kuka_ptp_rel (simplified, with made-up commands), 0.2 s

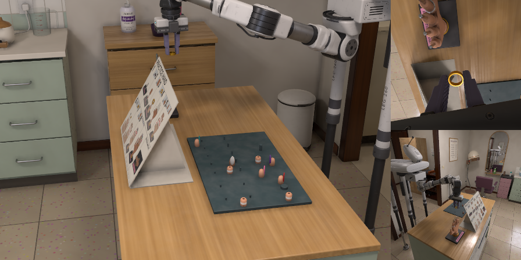R joints -16 110 87 74 -109 -99 34, 782 -223 268, -1 1 -100, -100 5 1, 24. Torso joints 669. Base. Camera 1308 1527 825, -30 -85 -43, -94 33 0

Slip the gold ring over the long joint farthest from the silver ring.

PTP_REL {A1 8.04, A2 -1.27, A3 2.12, A4 -8.96, A5 2.04, A6 -0.10, A7 5.10}
GRIP(0.2)
SET_torso({t1 -1.0})
